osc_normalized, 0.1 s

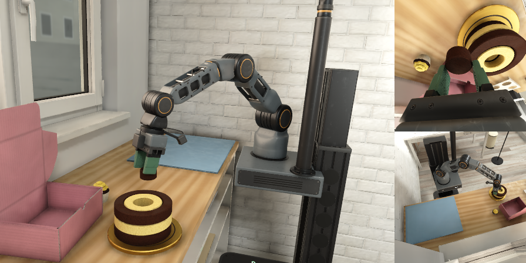R 416 495 157, 13 15 -98, -78 63 0, 47. Base. Camera 85 1306 475, 21 -95 -23, -97 -23 5

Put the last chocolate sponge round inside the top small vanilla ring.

[-0.041, 0.138, -0.002, -0.003, 0.000, 0.061, 0.00, 0.000, 0.000, 0.000]
